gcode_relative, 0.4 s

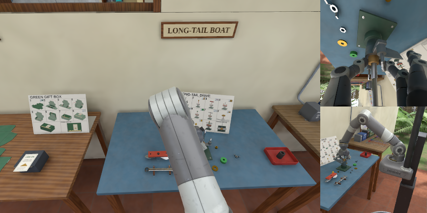R 646 -137 123, 20 -53 -83, 96 28 6, 25, tips 0 -25 175, 30 98 175, 0 24 178, -30 95 176. Base. Camera 26 154 927, 78 -2 -63, -3 -100 0

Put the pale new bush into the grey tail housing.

G91 G1 X0.2 Y0.2 Z5.2 A0.0 B0.0 C0.0 S31.8
M100 (thumb) 0.0 -13.4 3.2
M100 (middle) 0.0 19.5 5.8
